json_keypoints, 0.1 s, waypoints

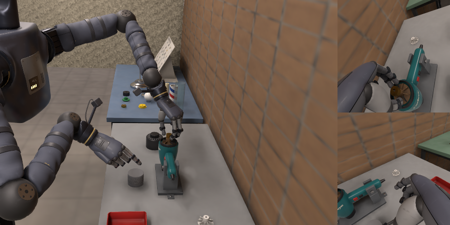R 434 -45 160, 45 55 -71, 77 -63 0, 59, tips 15 -4 124, 15 97 126, 6 44 74, -10 40 66, -22 39 60. L 555 127 169, 0 1 -100, -83 56 1, 28, tips 15 -25 124, 23 -69 125, 6 -68 125, -10 -40 66, -21 -39 60. Camera 612 -1001 735, -5 92 -39, 100 8 5
{"right": {"points": [380.9, -110.4, 245.5, 403.9, -19.8, 160.5, 464.8, -69.7, 160.4], "thumb": [14.7, -3.5, 124.4], "index": [15.0, 96.8, 125.6], "middle": [6.3, 43.6, 74.0], "ring": [-9.7, 40.4, 66.1], "little": [-21.7, 38.7, 59.5]}, "left": {"points": [555.5, 126.6, 288.6, 535.2, 141.0, 168.7, 575.3, 113.8, 168.4], "thumb": [14.9, -24.9, 124.5], "index": [23.4, -68.6, 125.2], "middle": [6.3, -68.0, 125.3], "ring": [-9.6, -40.1, 65.7], "little": [-21.3, -39.1, 59.6]}}

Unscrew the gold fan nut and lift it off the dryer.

{"right": {"points": [379.8, -110.2, 245.6, 403.0, -19.8, 160.6, 463.6, -69.4, 160.5], "thumb": [14.8, -3.5, 124.4], "index": [15.1, 96.3, 125.5], "middle": [6.3, 43.9, 73.2], "ring": [-9.8, 40.6, 65.7], "little": [-21.6, 38.6, 59.6]}, "left": {"points": [557.2, 127.0, 288.9, 541.9, 146.7, 169.1, 571.8, 108.8, 168.8], "thumb": [15.5, -24.6, 124.5], "index": [23.5, -68.9, 124.9], "middle": [6.3, -69.5, 125.3], "ring": [-9.7, -40.5, 65.9], "little": [-20.8, -39.2, 59.0]}}
